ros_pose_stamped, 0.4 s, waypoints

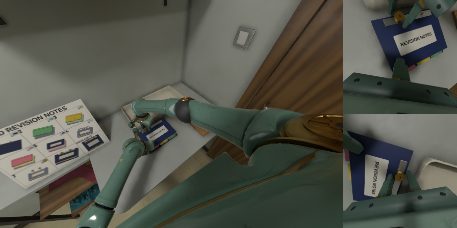R 549 -110 42, -1 0 -100, 81 58 -1, 37. L 435 -79 37, 35 -37 -86, -46 -87 18, 0. Base. Head -31 50. Camera 109 -39 681, 55 -33 -77, -51 -86 0
right_pose: {position: {x: 0.5487, y: -0.1103, z: 0.0421}, orientation: {x: -0.458, y: -0.889, z: 0.001, w: 0.003}}
right_gripper: {position: 0.0365}
left_pose: {position: {x: 0.4352, y: -0.0793, z: 0.0370}, orientation: {x: 0.940, y: -0.212, z: 0.222, w: 0.146}}
left_gripper: {position: 0.0000}
base: {forward: 0.0000, left: 0.0000, turn_left: 0.000}
head: {pan: -0.537, tilt: 0.872}

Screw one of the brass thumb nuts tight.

right_pose: {position: {x: 0.5490, y: -0.1103, z: 0.0416}, orientation: {x: 0.000, y: -1.000, z: 0.001, w: 0.003}}
left_pose: {position: {x: 0.4348, y: -0.0784, z: 0.0326}, orientation: {x: 0.941, y: -0.213, z: 0.219, w: 0.144}}
